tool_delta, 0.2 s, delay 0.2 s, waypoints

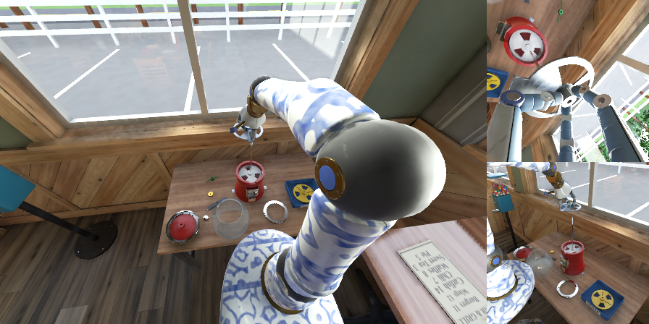R 19 401 547, -14 83 54, -19 -55 81, 17, tips 0 -17 133, 15 6 150, -15 6 150. Base. Head -7 49. Camera 883, 0 75 66, 100 0 0

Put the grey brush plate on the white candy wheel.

R481488509500503495485t500502499i485495494m515495494 B500500500
